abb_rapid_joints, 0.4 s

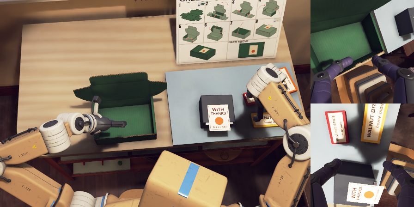R joints 146 15 -136 75 -76 52 -56, 470 -273 136, 0 0 -100, -97 -23 0, 78, tips 0 -47 146, 0 47 146. L joints 150 61 -100 134 -62 27 -96, 361 204 164, 33 -47 -82, -17 -88 43, 35, tips 0 26 146, 0 -25 146. Torso joints 275. Base. Camera -46 51 1389, 37 2 -93, 7 -100 1
T_ROB_R: MoveAbsJ [145.9,15.0,-136.4,75.4,-75.7,51.7,-55.9], vmax, fine, tool0;
T_ROB_R: g_MoveTo 77.5;
T_ROB_R: Set_thumb [0.0,-47.2,146.2];
T_ROB_R: Set_index [0.0,46.9,146.4];
T_ROB_L: MoveAbsJ [149.5,61.0,-100.4,134.3,-61.6,27.3,-95.8], vmax, fine, tool0;
T_ROB_L: g_MoveTo 34.6;
T_ROB_L: Set_thumb [0.0,25.9,146.3];
T_ROB_L: Set_index [0.0,-25.3,146.2];
Set_torso [274.6];
Set_base [0.0,0.0,0.0];

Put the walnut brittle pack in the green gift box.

T_ROB_R: MoveAbsJ [146.2,14.9,-136.0,75.8,-75.9,51.6,-55.5], vmax, fine, tool0;
T_ROB_R: g_MoveTo 77.6;
T_ROB_R: Set_thumb [0.0,-47.1,145.9];
T_ROB_R: Set_index [0.0,47.2,146.4];
T_ROB_L: MoveAbsJ [149.8,61.8,-100.3,134.7,-61.8,27.5,-95.9], vmax, fine, tool0;
T_ROB_L: g_MoveTo 34.5;
T_ROB_L: Set_index [0.0,-25.7,146.1];
Set_base [25.3,-57.5,-4.8];
